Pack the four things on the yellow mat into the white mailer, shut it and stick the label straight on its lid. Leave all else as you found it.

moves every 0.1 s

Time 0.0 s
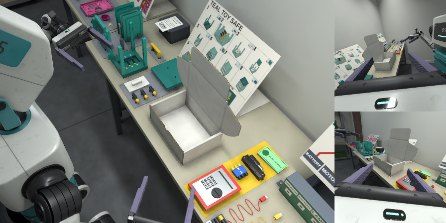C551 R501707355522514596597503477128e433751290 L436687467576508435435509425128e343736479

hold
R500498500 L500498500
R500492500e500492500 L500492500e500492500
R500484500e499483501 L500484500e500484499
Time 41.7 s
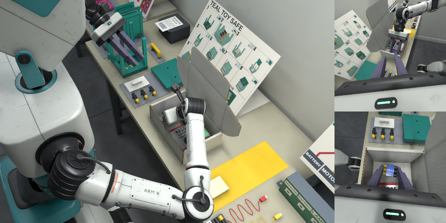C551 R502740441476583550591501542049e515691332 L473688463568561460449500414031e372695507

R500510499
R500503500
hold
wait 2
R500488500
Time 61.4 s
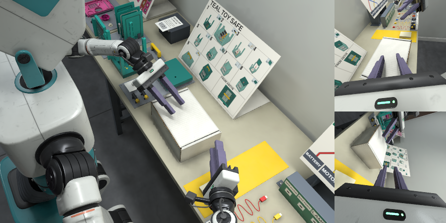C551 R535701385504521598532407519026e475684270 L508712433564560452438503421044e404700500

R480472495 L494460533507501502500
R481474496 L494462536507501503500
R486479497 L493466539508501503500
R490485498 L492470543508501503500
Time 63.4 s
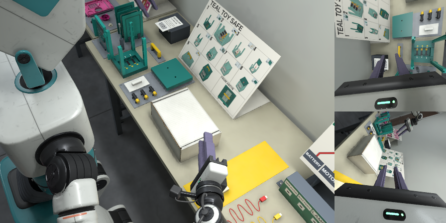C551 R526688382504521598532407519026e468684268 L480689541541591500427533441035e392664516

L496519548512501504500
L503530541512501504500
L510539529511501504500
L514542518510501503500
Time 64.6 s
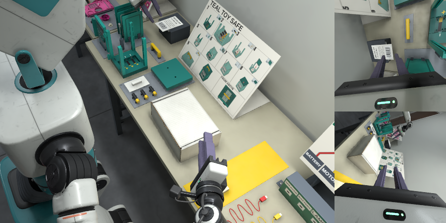C551 R526688382504521598532407519026e468684268 L485714563533592521422539452035e398669514

L511521503500501500500
L511522504
L509519504500501499500
L506514503
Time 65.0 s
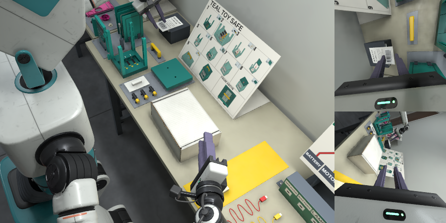C551 R526688382504521598532407519026e468684268 L489723565533592520421539453035e403672512

L504511502
L504509502
L503504502
L503498502
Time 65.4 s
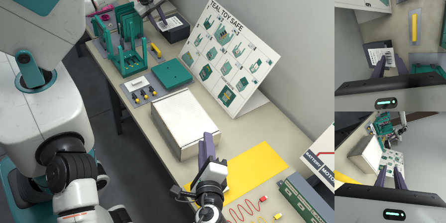C551 R526688382504521598532407519026e468684268 L491726565534592520421539453035e405673511

L503492502
L503488501
L505488502
L505490503
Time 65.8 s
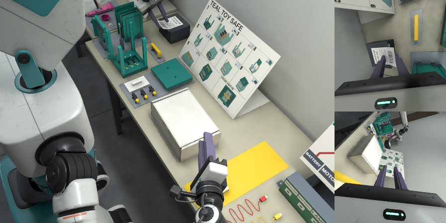C551 R526688382504521598532407519026e468684268 L492722566534592520421539453035e407670511

L505492503
L504495502
hold
hold
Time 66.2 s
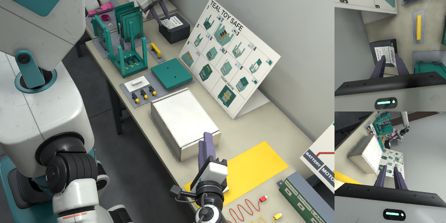C551 R526688382504521598532407519026e468684268 L493720567534592520421539453035e410668510

L500501500500500500465
hold
hold
hold
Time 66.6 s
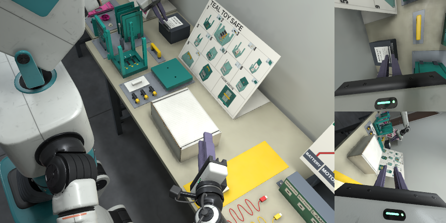C551 R526688382504521598532407519026e468684268 L493720567534592520421539453001e410669510

hold
hold
L502498501
L501492501
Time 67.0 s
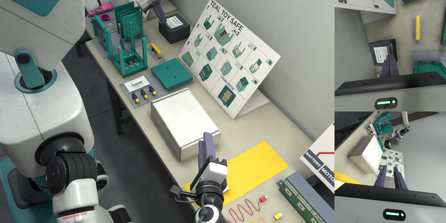C551 R526688382504521598532407519026e468684268 L493720567533592520421538452000e410668510

L500484500
L498478499
L496473498
L493468497
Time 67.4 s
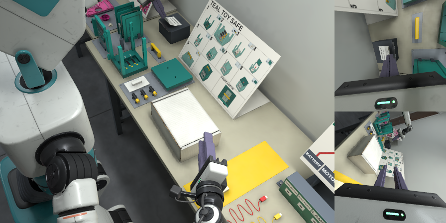C551 R526688382504521598532407519026e468684268 L492711566534592520421539453000e409665511

L490463494
L486459492
L484456491
L483456490
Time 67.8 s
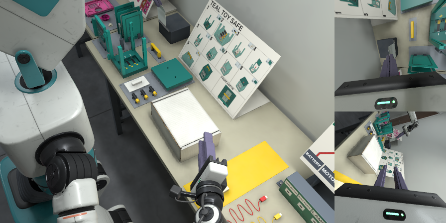C551 R526688382503521598532407519026e468684268 L487693563534592521421540453000e404659513

L482458490
L482460491
L485463491
L488471493
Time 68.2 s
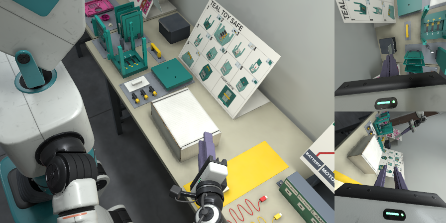C551 R526688382503521598532407519026e468684268 L479675559534592520421540453000e400652514

L492481495
L496491497
L499497499
hold
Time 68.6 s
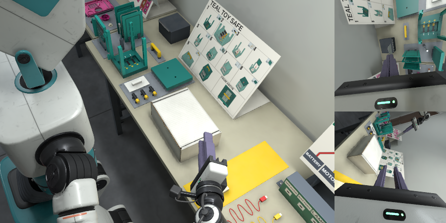C551 R526688382504521598532407519026e468684268 L477670557534592520421539453000e399650514

hold
L504500489e500506500
L507500475501500498500e497510502
L509500463502501497500e492514502
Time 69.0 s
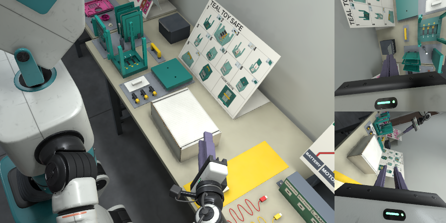C551 R526688382504521598532407519026e467683268 L479670552535591521422541453000e399652515

Re502499499 L511500455502501496500
L513499450502500495500
L513499449502500495500
L513500448502501496500
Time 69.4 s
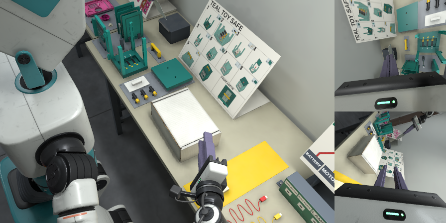C551 R526688382503521598532407519026e468683267 L484670531541588525425548455000e397656515

L514500448502501496500e508500498
L513502448502501496500e508498498
L513503448501501495500e511498497
L513505448501501495500
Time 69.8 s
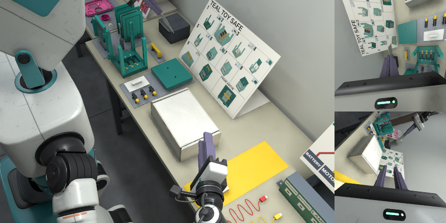C551 R526688382503521598532407519026e468683267 L490670509548583528428555458000e401656514

L513508449502501496500e518496494
L513511450502501496500e519494493
L513512451502501496500e523498491
L513515451502501496500
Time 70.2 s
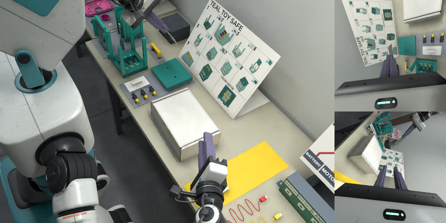C551 R526688382504521598532407519026e468683267 L497675487553579530431561461000e410655511

L513517451502501496500e527499487
L512517451502501495500e526492485
L512516451502501495500
L512516451502501496500e532496478
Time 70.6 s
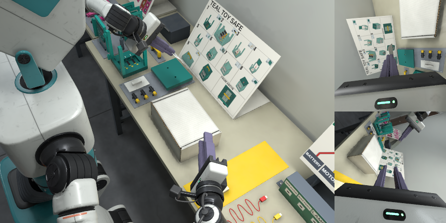C551 R526688382504521598532407519026e468683267 L502682465559574533435567464000e424653504

L512517451502501496500e532492474
L512516451502501495500e531487470
L512517451502501496500e531488466
L512516452502501496500e530487461
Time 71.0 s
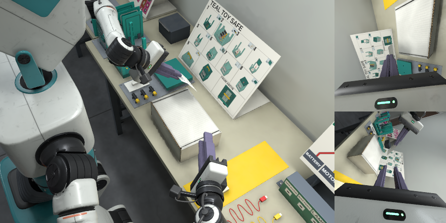C551 R526688382504521598532407519026e468683267 L508689444564569535439573467000e438648490

L511517454502501496500e526488462
L508522465501501497500
L505526478500501498500
L499526488
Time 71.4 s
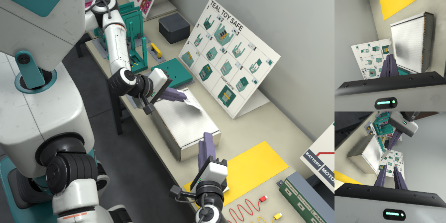C551 R526688382504521598532407519026e468683267 L512699428567565536443576470000e448648476

L493524493e504505493
L489522494e502497495
L488520495e503501493
L490520495e503508496
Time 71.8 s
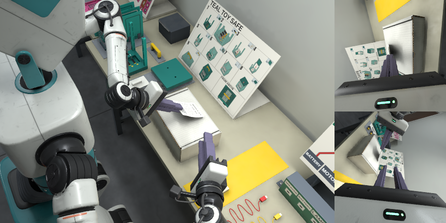C551 R526688382504521598532407519026e468683267 L508709425567565536443576470000e450649474

L492521496e503510496
L495520498
L497516498500500500512
L499509499
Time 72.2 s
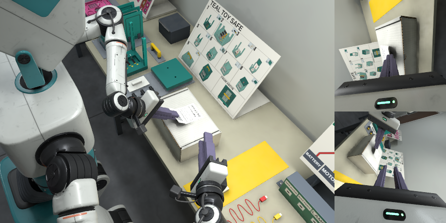C551 R526688382504521598532407519026e468683267 L506717424567565536443576470000e451654472

hold
hold
L498500500
L491500496e502493494
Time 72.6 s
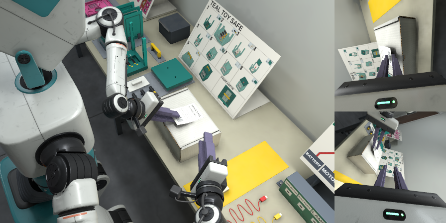C551 R526688382503521598532407519026e468683267 L506718424567565536443576470012e451654472

L484500492e503486490
L482499491e503489489
L484500492e503491490
L491500496e502493493
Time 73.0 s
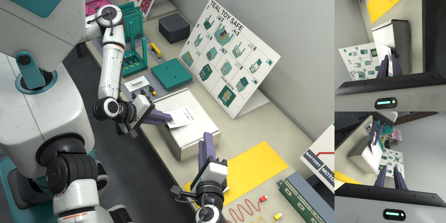C551 R526688382503521598532407519026e468683267 L499718420568565535443576470012e452649467

hold
L500500500
hold
hold
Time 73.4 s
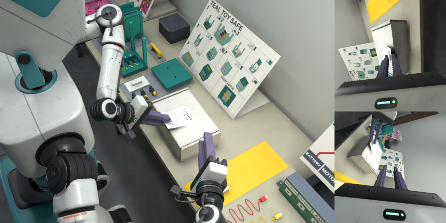C551 R526688382503521598532407519026e468683267 L498718420567565536443576470012e453649467

hold
L500500500500500500488
hold
hold
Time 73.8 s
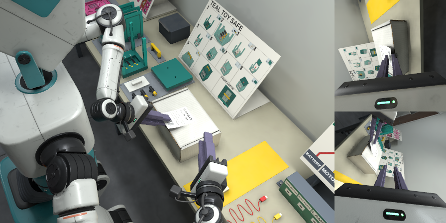C551 R526688382504521598532407519026e468683267 L498718420567565536443576470012e453649467

hold
L501499500
L502493500
L503486501500500499500
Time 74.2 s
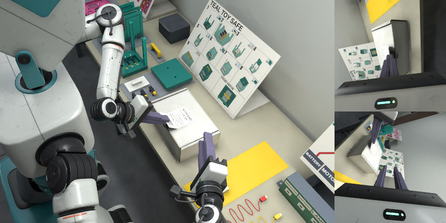C551 R526688382504521598532407519026e468683267 L498716420567565536443576470000e452648467

L506481503
L509479504
L512477506
L515477508
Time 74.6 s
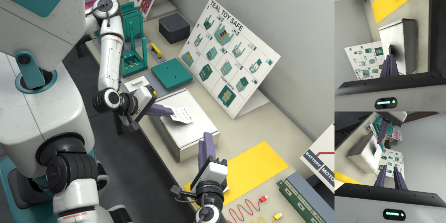C551 R526688382503521598532407519026e468683267 L502707422568564536443576470000e450643470

L520479509
L521483510
L519488509500499499500
L516493507
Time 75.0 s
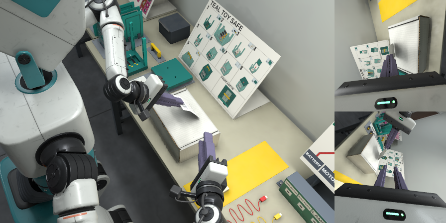C551 R526688382504521598532407519026e468683267 L510700426567564536443577469000e448639473

L509497504
L503499501
hold
hold
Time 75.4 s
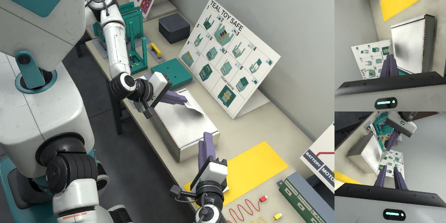C551 R526688382504521598532407519026e468683267 L513699427568564536444577469000e448639473

R507507506500499500500 L496508498
R514514513 L492515496501500501500
R520521519499499499500 L490517495
R523525522499499499500e536479510 L490516494
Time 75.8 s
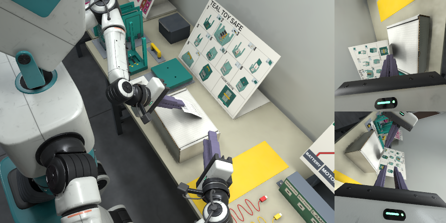C551 R531693387502522598531407520026e476680269 L510704426567564537443577470000e449641472

R520522519499499499500e533476510 L492513496
R516517514498500499500e524487510 L494510497
R513515512498500499500e516504511 L495508498
R513514512e512517513 L496508498
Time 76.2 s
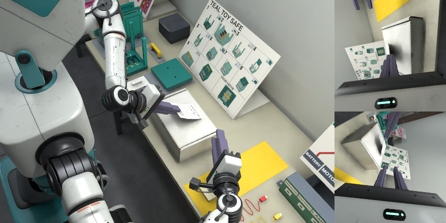C551 R538701395501524597530407522026e487676274 L507709424567564537443577470000e450644470

R511515515497498499500e512526517 L496509498
R508517522494495497500e517529524 L496513498
R506517529491493495497e522523529 L496515498
R499513528489492494500 L497515498
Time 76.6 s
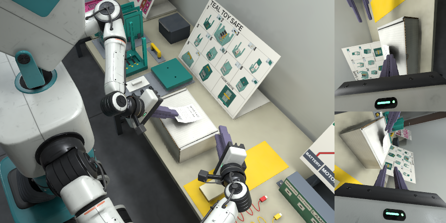C551 R542709404495531595524408531026e494687285 L505714423567564537443577470000e451647469

R491506524488491493500 L498513499
R487502521487490492500 L499507500
R485500520487490492495 L500502500
R485500519488490493500
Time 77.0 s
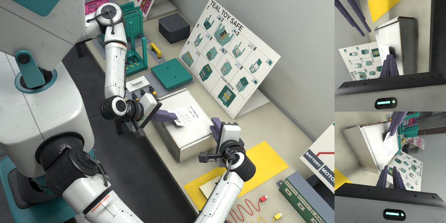C551 R537711414486549586507414550018e503687295 L505718423567564537443577470000e452648468

R485500518488490493500
R485500518488490493500
R485499518488490493497
R486500518488490493500
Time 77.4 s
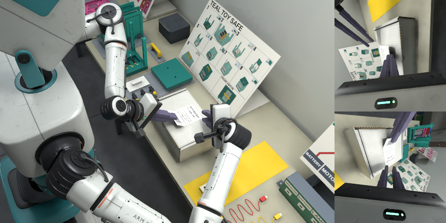C551 R530711422480566573490425565015e511686308 L505718423567564537443577470000e452648468

R485500519488490493500
R483504522489491494500
R482509525492493495500
R485511522496496498500
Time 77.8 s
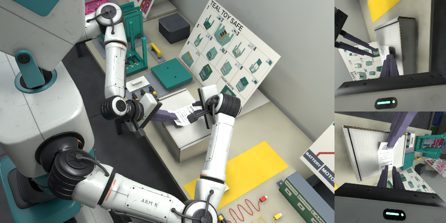C551 R523713431478578559474437573015e517684323 L505718423567564537443577470000e452648468

R489510516
R494507508500500500500
hold
hold
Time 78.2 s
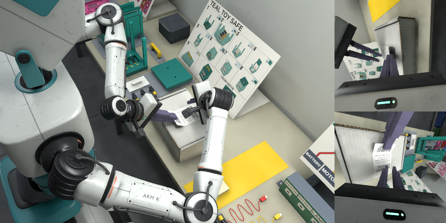C551 R520716436478579557473438574015e517685327 L505718423567564537443577470000e452648468

hold
R501505500
R501510500
R501511500500501499500
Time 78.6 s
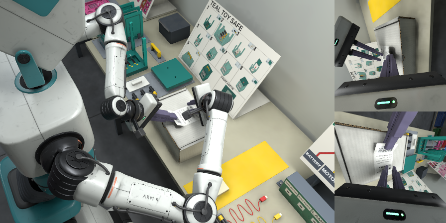C551 R520718436478579558473438574015e517686327 L505718423567564537443577470000e452648468

R501509500
R500506500
L500500500500500500512
hold
hold
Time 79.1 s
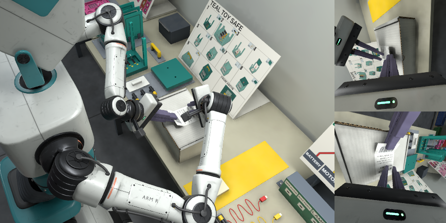C551 R520719436479579558472438574015e516687326 L505718423567564537443577470000e452648468

hold
hold
hold
L498500499
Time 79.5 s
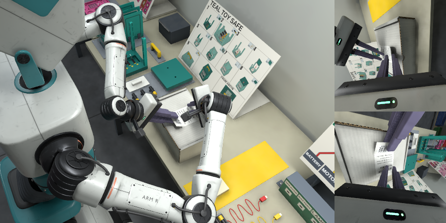C551 R520719436479579558472438574015e516687326 L504718423567564537443577470012e452648468

L492500496
L485500492499500500500
L482500491
L484501492
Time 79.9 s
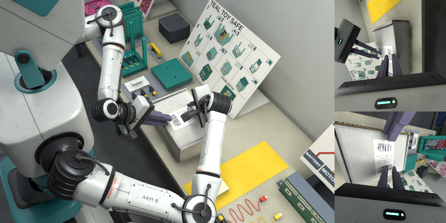C551 R520719436479579558472438574015e516687326 L498717419567564536443577469012e453649466

L491501496
L497501499
hold
hold
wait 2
